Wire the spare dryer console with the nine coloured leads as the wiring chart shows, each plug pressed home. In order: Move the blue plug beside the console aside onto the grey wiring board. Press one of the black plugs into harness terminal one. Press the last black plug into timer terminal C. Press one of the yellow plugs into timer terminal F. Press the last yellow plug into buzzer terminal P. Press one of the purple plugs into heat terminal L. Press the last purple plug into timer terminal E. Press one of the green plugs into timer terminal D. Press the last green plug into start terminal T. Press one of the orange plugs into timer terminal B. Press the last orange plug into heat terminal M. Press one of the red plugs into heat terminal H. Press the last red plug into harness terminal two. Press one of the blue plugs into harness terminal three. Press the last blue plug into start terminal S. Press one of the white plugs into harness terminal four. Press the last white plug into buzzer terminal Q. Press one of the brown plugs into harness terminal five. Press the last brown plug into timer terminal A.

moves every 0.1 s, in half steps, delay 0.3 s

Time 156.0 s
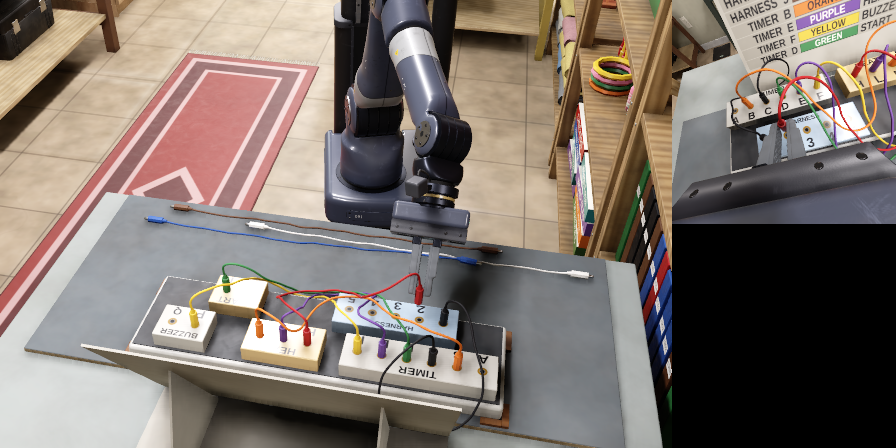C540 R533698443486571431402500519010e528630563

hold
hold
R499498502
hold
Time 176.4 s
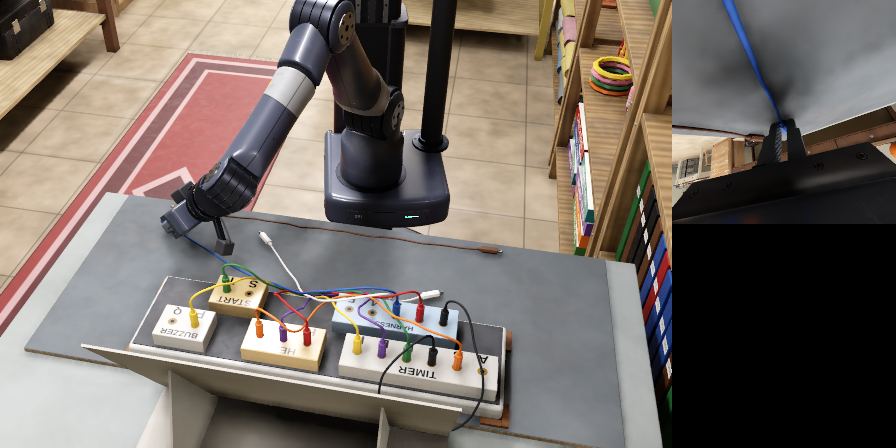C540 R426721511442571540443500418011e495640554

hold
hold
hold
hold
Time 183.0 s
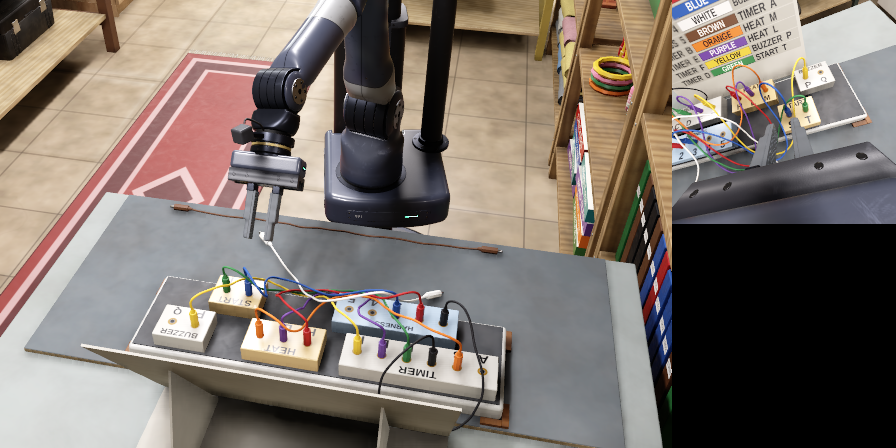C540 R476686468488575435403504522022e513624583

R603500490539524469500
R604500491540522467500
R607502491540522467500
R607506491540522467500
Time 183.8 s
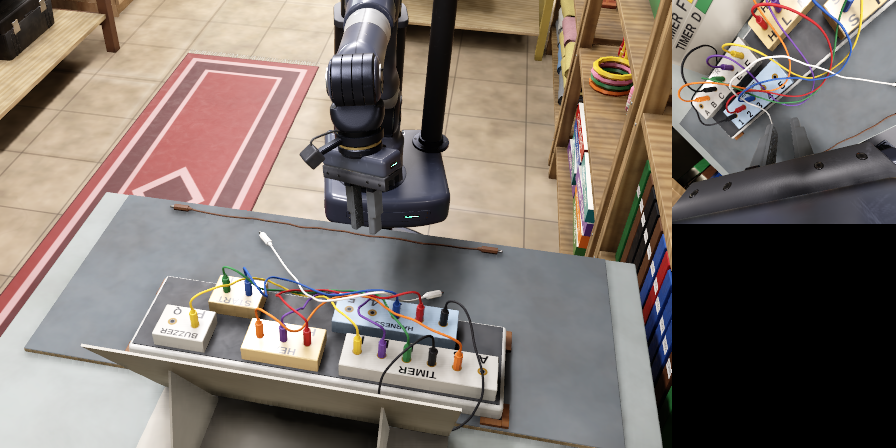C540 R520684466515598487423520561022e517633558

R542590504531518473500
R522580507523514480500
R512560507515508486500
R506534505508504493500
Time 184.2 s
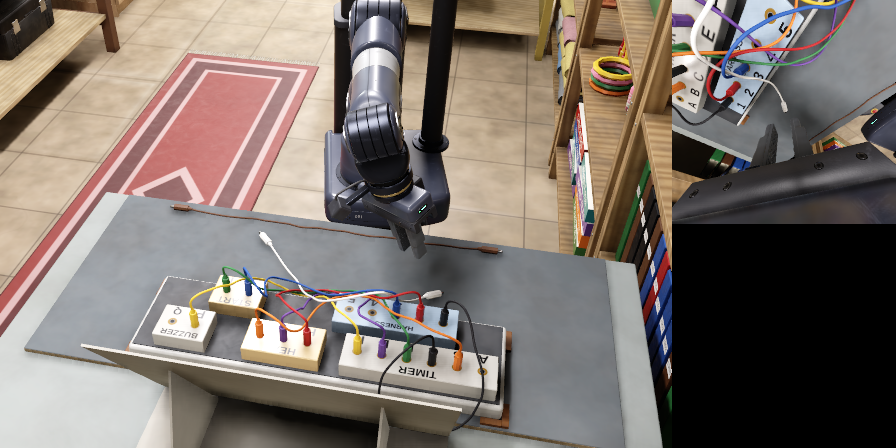C540 R534699466535593508438516577022e518642545

R503514502502502497500
hold
hold
hold
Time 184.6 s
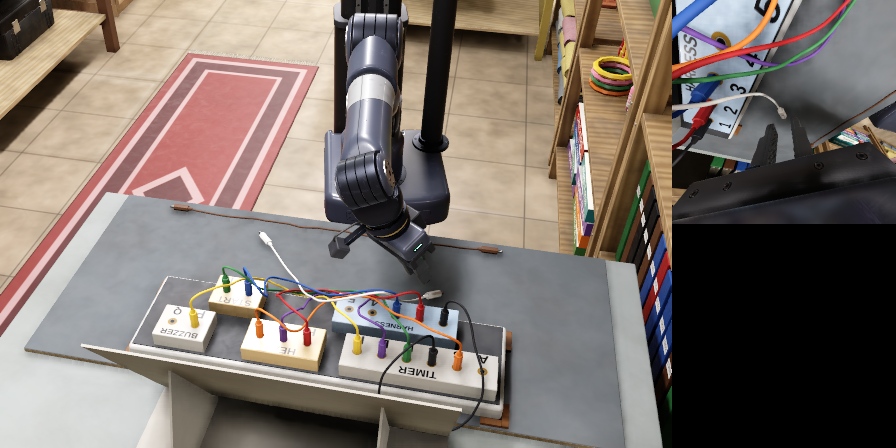C540 R536708466542590514443514581022e517644542

R499498502
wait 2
R508510506499500502500
R518522509
R523528510499500502500
R521530508498500503500
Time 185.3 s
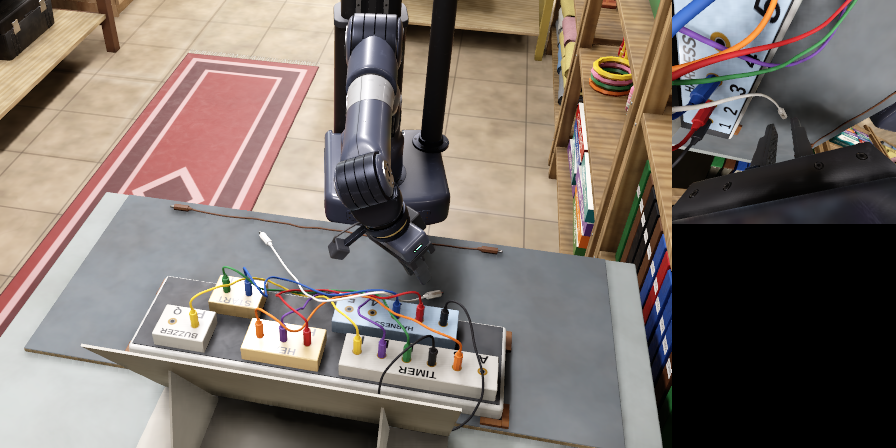C540 R537709467541590513443514581022e517644542

R518530506
R512528504
R506524502
R503518500
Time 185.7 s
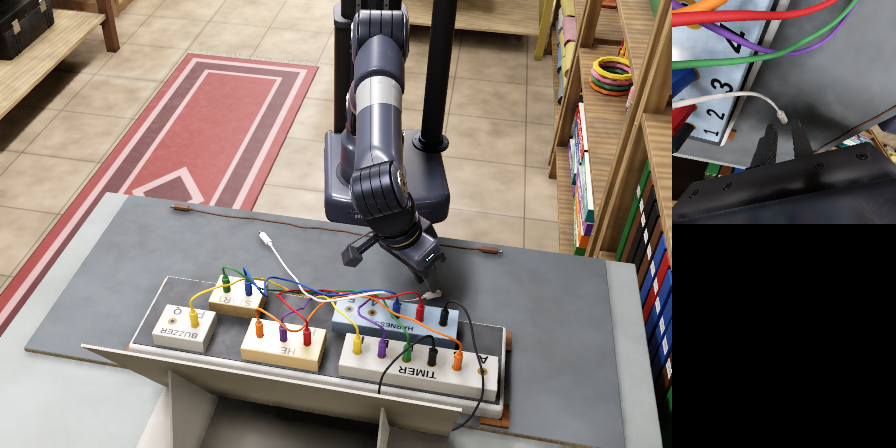C540 R542716468540591512442514580022e520643543

R500510500
hold
hold
R500498503500500500478
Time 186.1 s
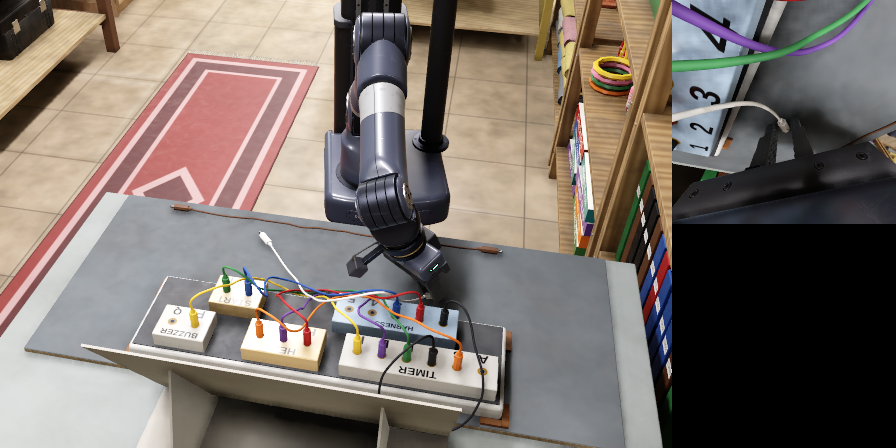C540 R543720468540591513442514580022e520644542

hold
hold
R499498502
hold
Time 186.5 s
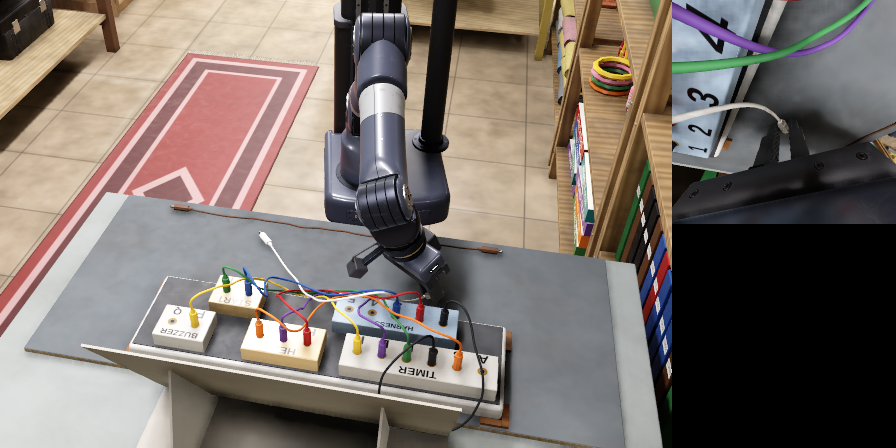C540 R543720468540591513442514580011e520644542

hold
R492476497499500502500
R485452494496498502500
R480426493487492510500
R479408494478486519500
R479394494469482524500
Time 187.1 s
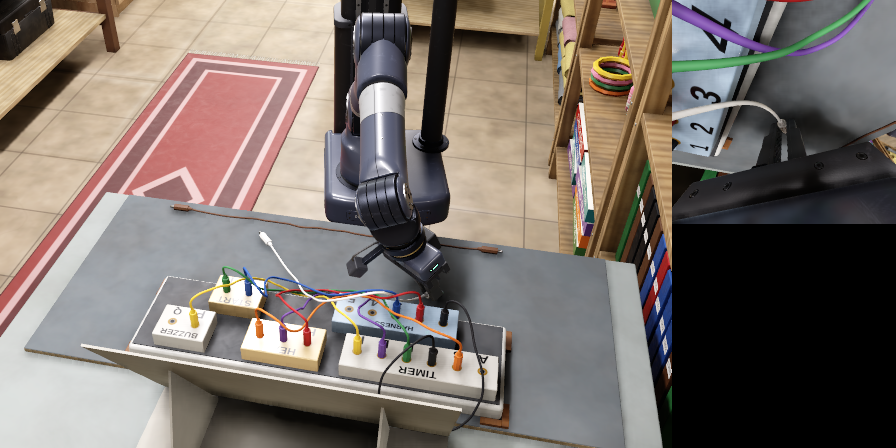C540 R542717467539591512442514580011e520643543

R476392492464478528500
R472406487461476531500
R467428480461476531500
R462452471461476531500
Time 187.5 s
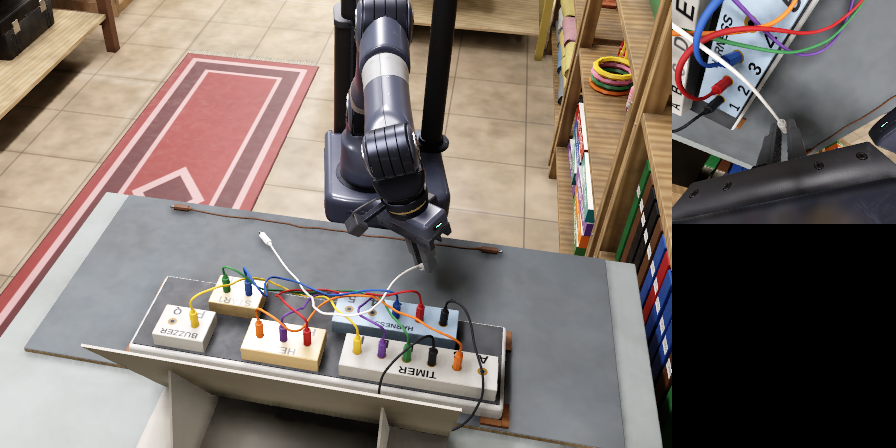C540 R537696465525597498431519570011e522636553

R455470463461476531500
R453482457461476531500
R453488457463478529500
R453490457463478529500
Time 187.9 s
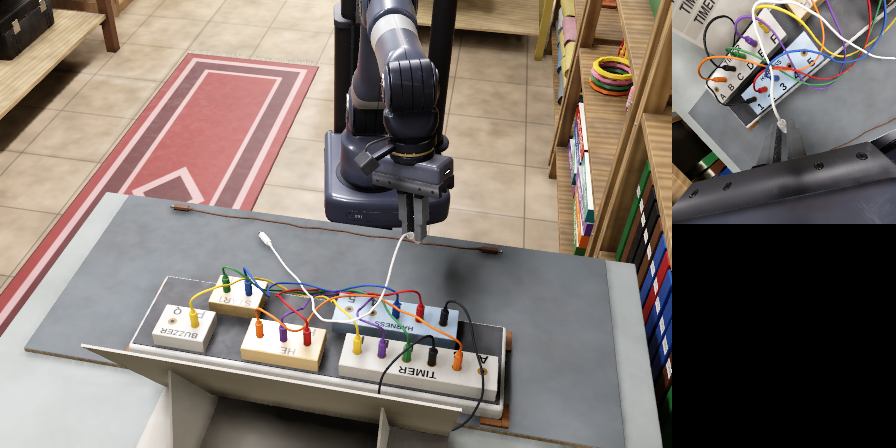C540 R530682460504596472415518549011e523631562

R454496458463478529500
R461518465468480526500
R474544475476486519500
R487566488484492511500
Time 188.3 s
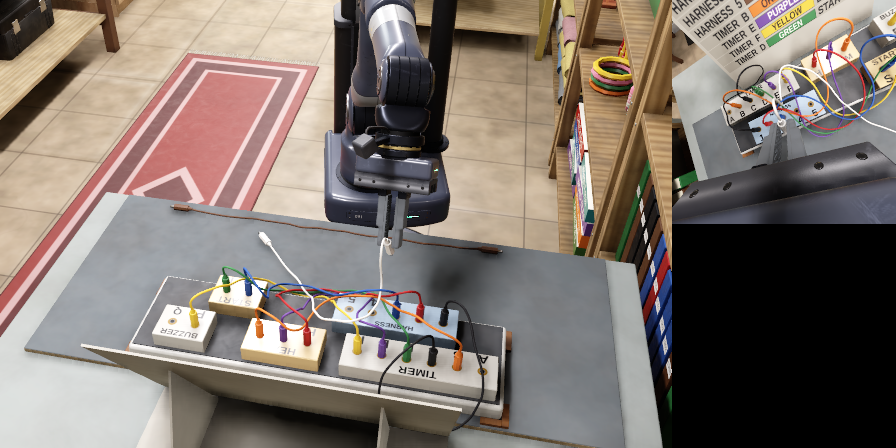C540 R520680450491584446405509530011e522628567

R495574496492496504500
R499564502497498500500
R499546502
R499524502500500500500
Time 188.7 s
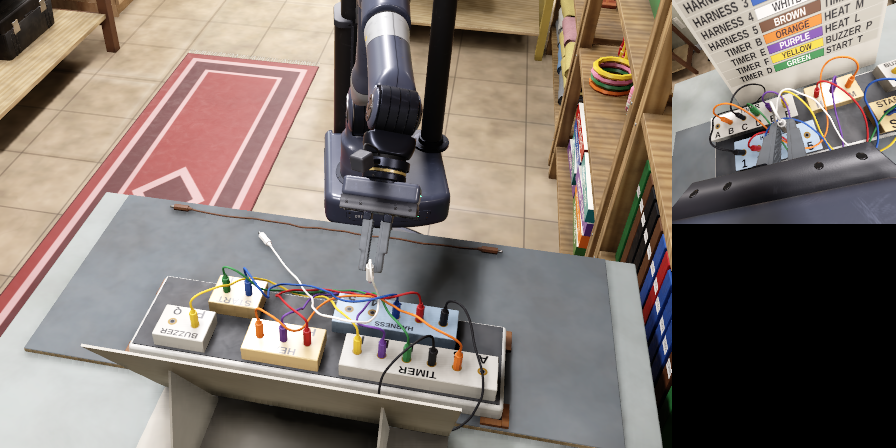C540 R515690445487572432402500520011e521629567

hold
R500500503
hold
hold
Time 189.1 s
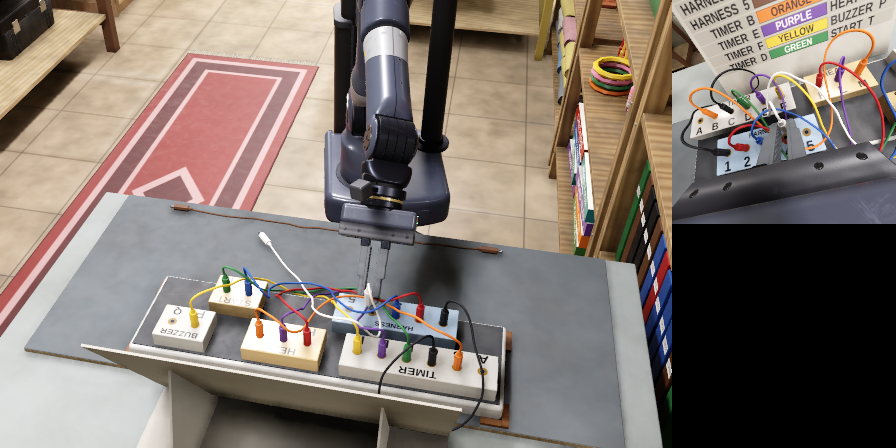C540 R515699445487572431402500519011e521629565

hold
hold
hold
hold
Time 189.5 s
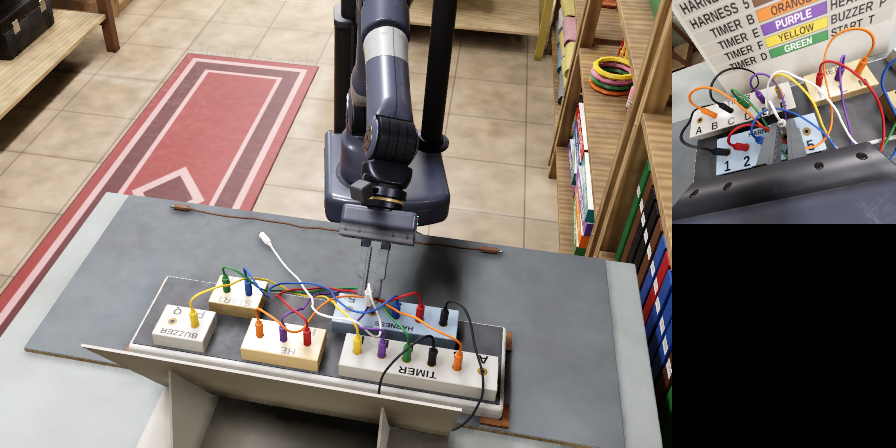C540 R515699445487572432402500519011e521629565

hold
hold
hold
hold
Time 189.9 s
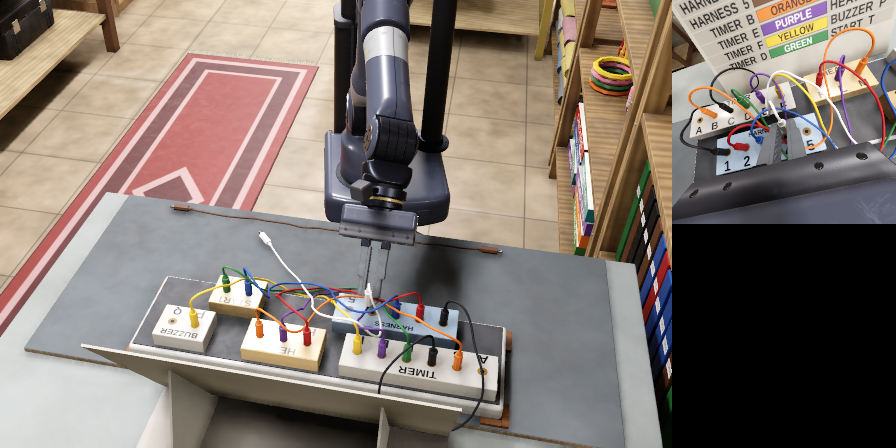C540 R515699445487572432402500519011e521629565

hold
hold
hold
hold
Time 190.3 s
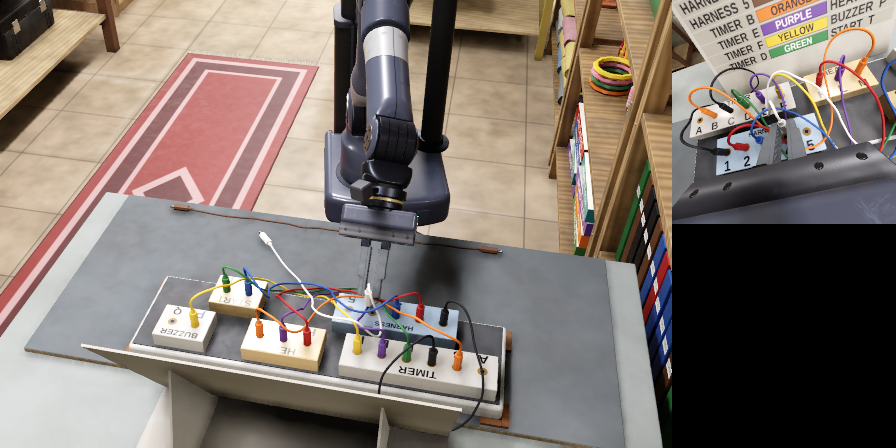C540 R515699445487572432402500519011e521629565

hold
hold
hold
hold
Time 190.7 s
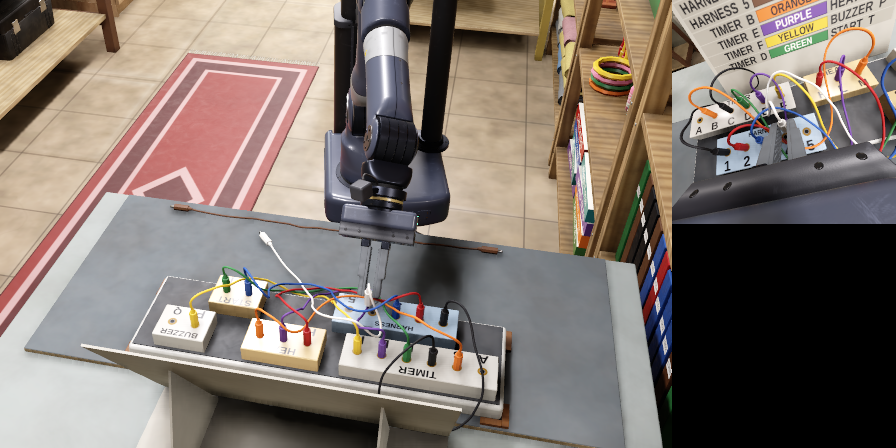C540 R515699445487572432402500519011e521629565

hold
hold
R506504505
R511512508
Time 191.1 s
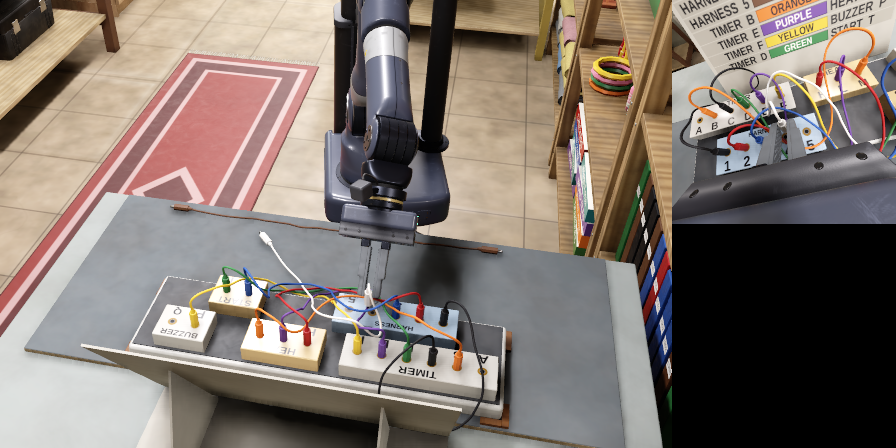C540 R515699445487572432402500519011e521629565

R510516507
R504516505
R500514503
R499512502
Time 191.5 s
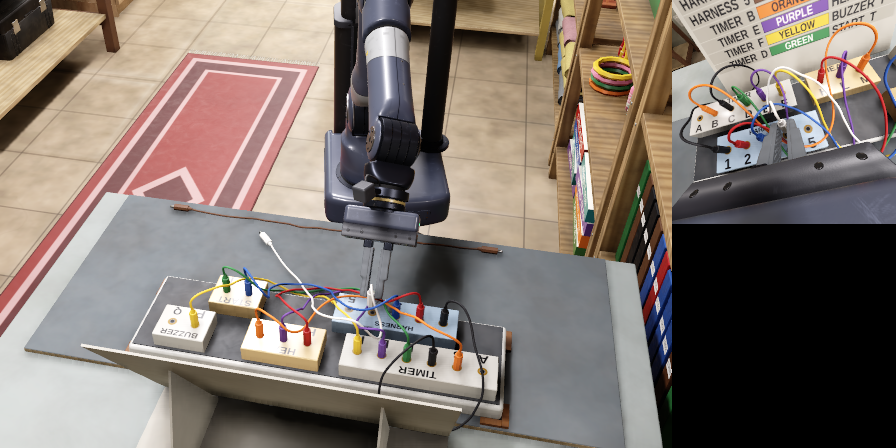C540 R516701446487572432402500519011e522629565

R500508503
hold
hold
hold
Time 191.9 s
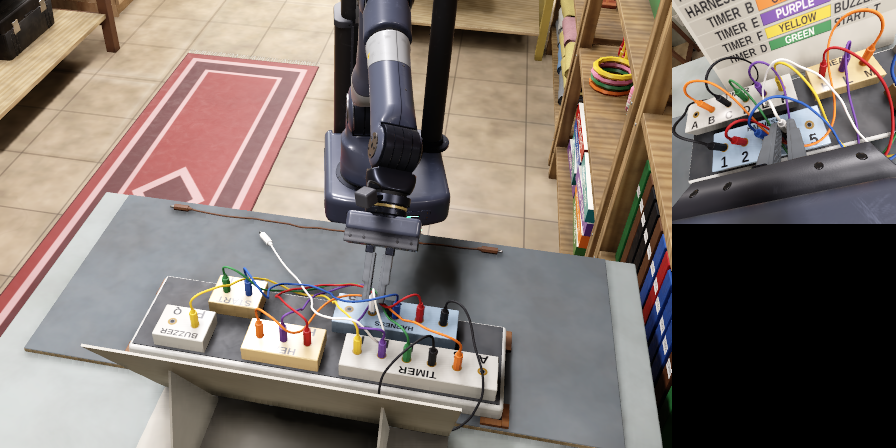C540 R517703446487571431402500519011e522629565

hold
hold
hold
hold
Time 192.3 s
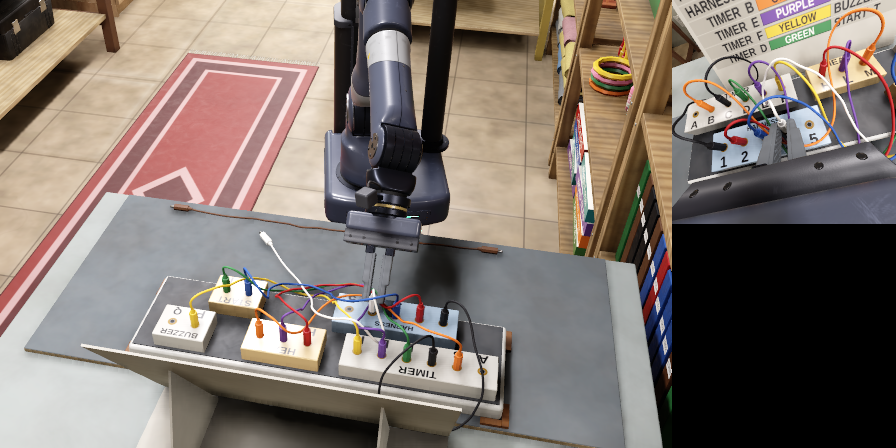C540 R517703446487571431402500519011e522629565

R500514503
R500522503
R500526503
R500528503
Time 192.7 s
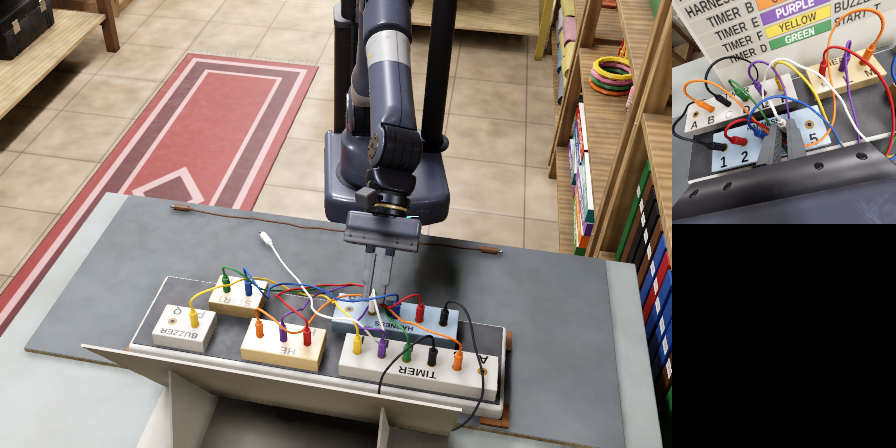C540 R517703446487571431402500519011e522629565

R500526503
hold
R500512503506500499500
R500504503
